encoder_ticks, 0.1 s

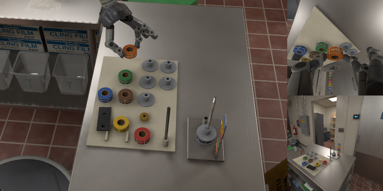R joints -67 81 -59 94 33 48 -25, 622 103 100, 19 -51 -84, 96 27 5, 48, tips 0 -37 176, 30 102 173, 0 34 178, -30 102 173. Torso joints 988. Base. Camera 233 -884 1137, 26 57 -78, 91 -41 1
1291,2970,1379,3122,2421,2589,1759,48,0,-37,176,30,102,173,0,34,178,-30,102,173,988,0,0,2048

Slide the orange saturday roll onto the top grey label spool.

1313,2949,1380,3140,2421,2569,1736,33,0,-29,174,30,98,176,0,22,175,-30,99,175,988,0,0,2048
